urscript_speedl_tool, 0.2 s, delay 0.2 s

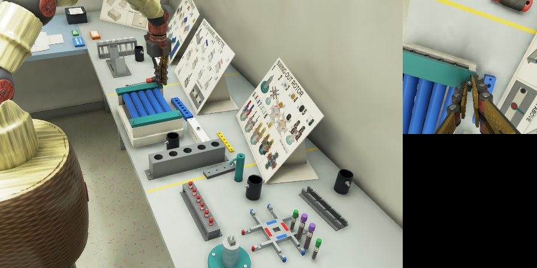R -151 762 1430, 0 100 0, 75 0 67, 8. Base. Camera 886, 2 59 81, 100 -3 0

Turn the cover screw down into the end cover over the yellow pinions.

speedl(in_tool([-0.001, -0.009, 0.000, 0.02, 0.01, 1.51]), a=5)
rq_move(230)
set_base([0.000, 0.000, 0.00])
